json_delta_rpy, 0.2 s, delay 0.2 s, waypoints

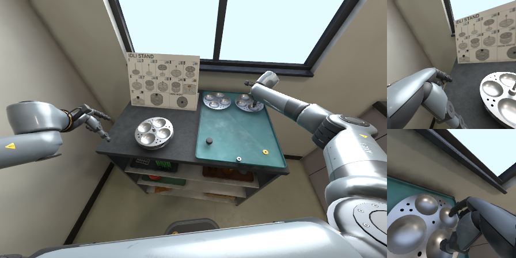R 734 -457 38, 1 -1 -100, 73 -68 2, 37, tips 17 10 124, 27 83 125, 6 44 75, -13 40 67. L 494 313 147, 10 -29 -95, -92 -40 2, 71, tips 17 13 122, 29 -105 124, 6 -43 75, -13 -40 67. Base. Head -5 50. Camera 127 -7 545, 64 -6 -77, -9 -100 0

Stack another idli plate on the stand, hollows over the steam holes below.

{"right": {"position": {"x": -8.2, "y": 3.6, "z": -17.7}, "rotation": {"roll": 0.0, "pitch": -0.2, "yaw": -0.2}, "thumb": {"thumb_x": 0.1, "thumb_y": 0.0, "thumb_z": 0.0}, "index": {"index_x": 0.4, "index_y": 0.1, "index_z": 0.0}, "middle": {"middle_x": 0.0, "middle_y": 0.0, "middle_z": -0.1}, "ring": {"ring_x": -0.1, "ring_y": 0.0, "ring_z": -0.3}}, "left": {"position": {"x": -0.2, "y": 0.0, "z": 0.2}, "rotation": {"roll": 0.0, "pitch": -0.4, "yaw": 0.0}, "grip": 0.72, "thumb": {"thumb_x": 0.1, "thumb_y": 0.0, "thumb_z": 0.1}, "index": {"index_x": 0.1, "index_y": 0.1, "index_z": 0.4}, "middle": {"middle_x": 0.0, "middle_y": -0.1, "middle_z": -0.8}, "ring": {"ring_x": -0.2, "ring_y": 0.0, "ring_z": -0.9}}, "base": {"forward": 0.1, "left": 0.0, "turn_left": 0.0}}
